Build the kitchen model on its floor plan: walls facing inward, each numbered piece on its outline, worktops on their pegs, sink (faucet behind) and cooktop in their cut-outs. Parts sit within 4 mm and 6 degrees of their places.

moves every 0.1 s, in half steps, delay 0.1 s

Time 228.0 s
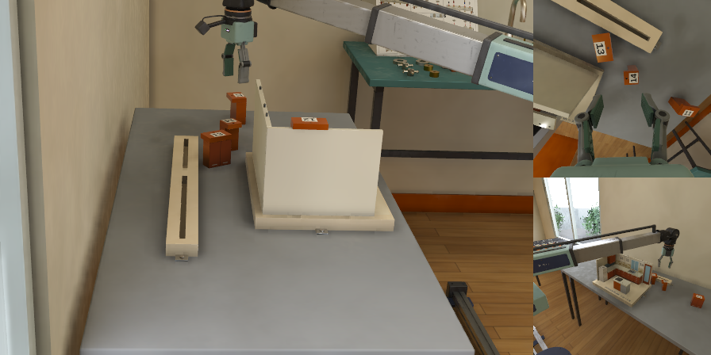C522 R490643757500600500447501585061e512588744

R490610528
R494586515
R497554507
R498528502500500500500
hold
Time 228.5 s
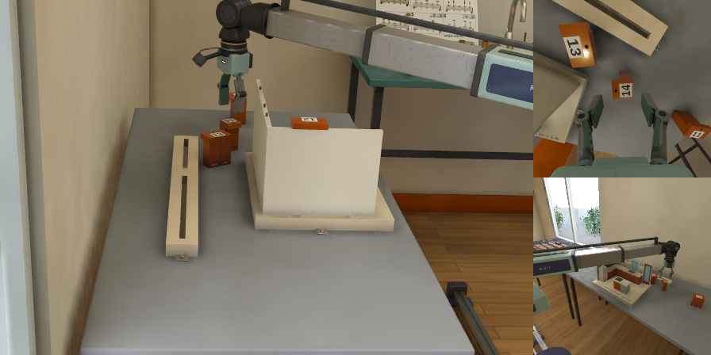C522 R489662761500600500445500584061e510607749

hold
hold
hold
R500528502
R500554502
R500566502
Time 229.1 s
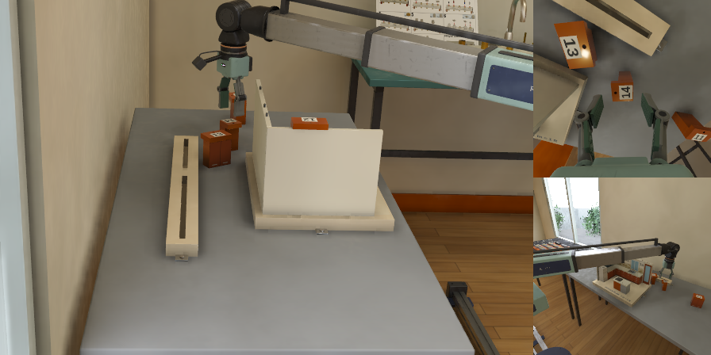C522 R489664761500600500445500584061e510608749

R500560500
R500540500
R500522500
hold
R500502500500500500460
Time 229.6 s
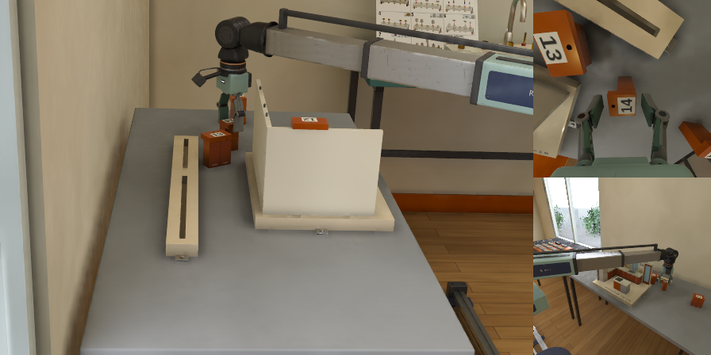C522 R489674761500600500445500584061e510617749

R500500500500500500460
R500500500500500500460
R500500500500500500460
R500502500500500500460
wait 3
R500470500500502500500
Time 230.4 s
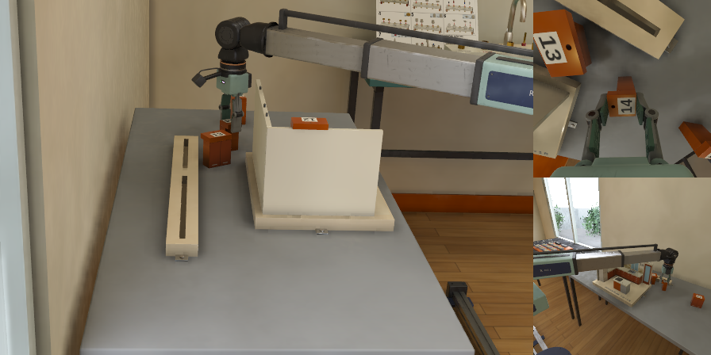C522 R489674761500600500445500584040e510617749

R501438496500506500500
R506400487500518500500
R513380478500530500500
R516374469500542500500
R519374465500548500500
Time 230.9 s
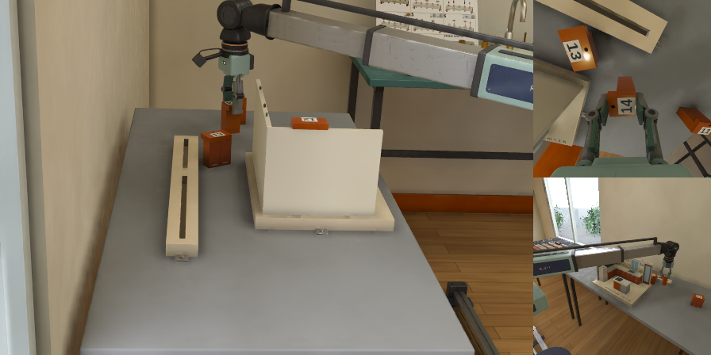C522 R490659759500600500454500589040e511606748

R519374463500552500500
R520376461500552500500
R520376461500552500500
R520378461498552500500
R521382463498554500500
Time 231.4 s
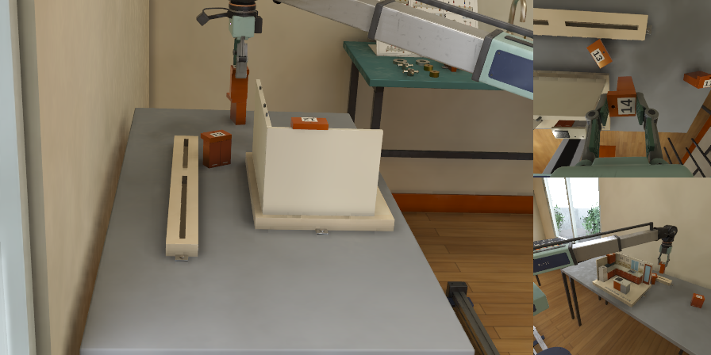C522 R494632751500600501491499600040e516580739

R521390463498554500500
R521414463500554500500
R518444461500552500500
R520472461500552498500
R518486461500552498500
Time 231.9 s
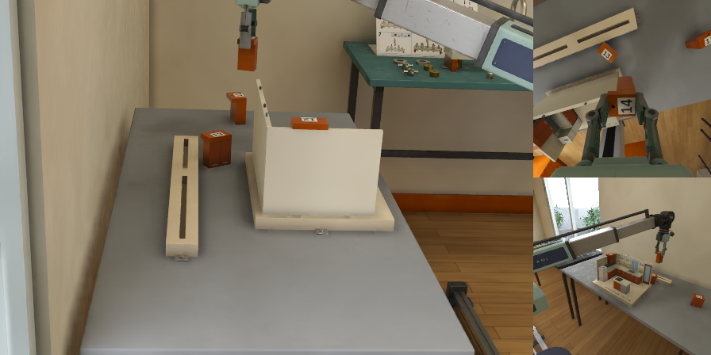C522 R497617745500600500524500597040e519567734

R521492463500552500500
R521494463500552500500
R521496463500554500500
R521496463500554500500
R518496461500552500500
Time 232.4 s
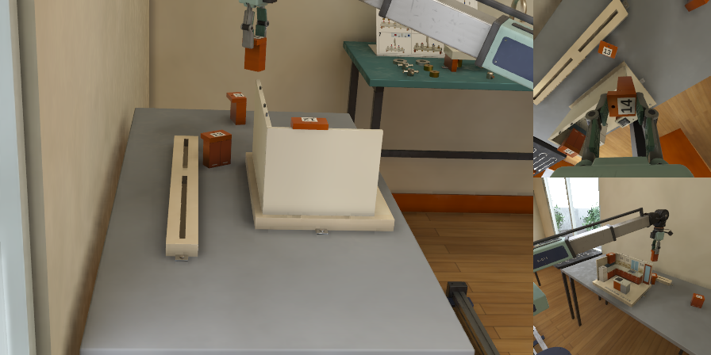C522 R501615737500600500556500583040e523565727

R518496461498552500500
R518496461498552500500
R521496463500554500500
R521498463500554500500
R521500463500554500500
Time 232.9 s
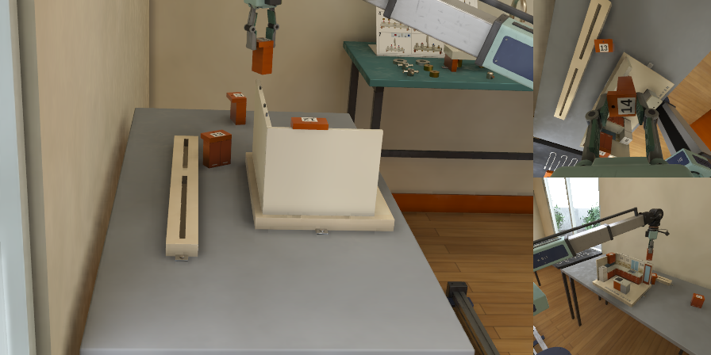C522 R505614730500600500582500557040e527565721

R520502461500552500500
R520506461500552500500
R521510463500552500500
R519522465500550500500
R514550472500542500500
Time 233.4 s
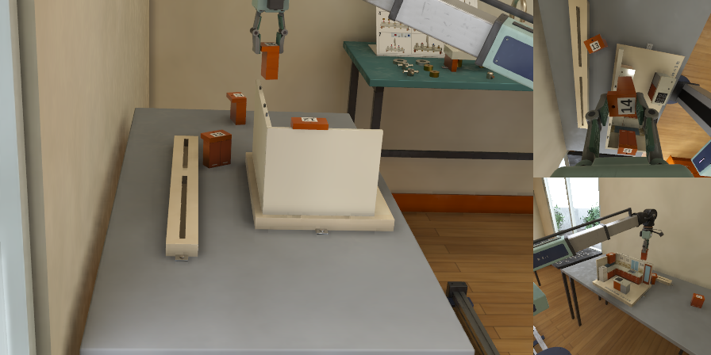C522 R509615722500600500597500525040e531565713

R511576478500530500500
R506586487500518500500
R503578493
R502550498
R500528498
